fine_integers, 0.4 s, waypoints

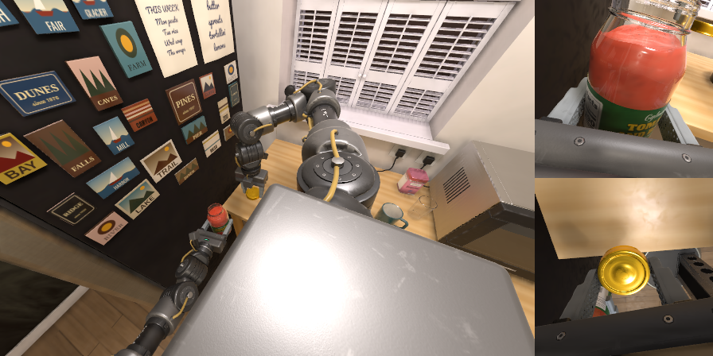R 335 -446 166, 1 0 -100, -99 -14 -1, 59. L 419 -320 78, 19 -97 -13, -98 -19 0, 74. Camera 87 -73 729, 30 -61 -73, -90 -44 0
33527,-44639,16573,-23649,20616,-72,5923,41915,-31972,7797,14542,-11923,12789,7404

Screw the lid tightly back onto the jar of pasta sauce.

38602,-35999,21571,-27391,15423,0,4979,41849,-31890,8012,14512,-11908,12811,6419
